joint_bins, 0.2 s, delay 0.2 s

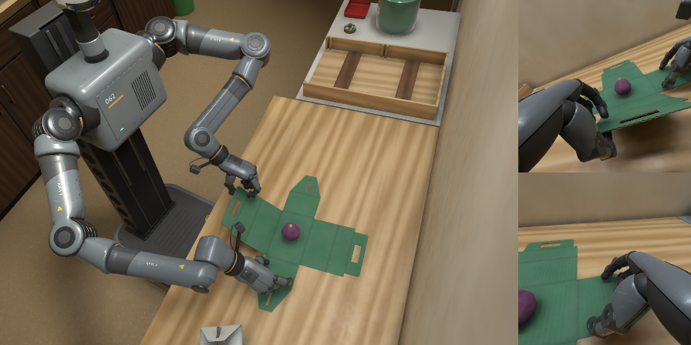R joints 40 49 -42 72 -114 37 -131, 691 -166 773, 11 56 -82, 96 -29 -7, 45, tips 17 4 122, 27 88 123, 6 44 75, -13 40 67. L joints 73 42 -92 123 26 -90 132, 511 -19 842, 21 -18 -96, -91 -38 -13, 10, tips 17 -24 108, 25 -57 109, 6 -44 74, -13 -40 66. Torso joints 566. Base. Camera 1004 -581 1859, -39 50 -78, 85 52 -9

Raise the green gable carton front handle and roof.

128 128 128 128 128 128 128 114 129 129 127 128 128 128 128 128 128 128 128 128 129 133 140 120 147 139 115 18 128 127 127 128 127 127 128 128 128 128 128 128 128 128 128 128
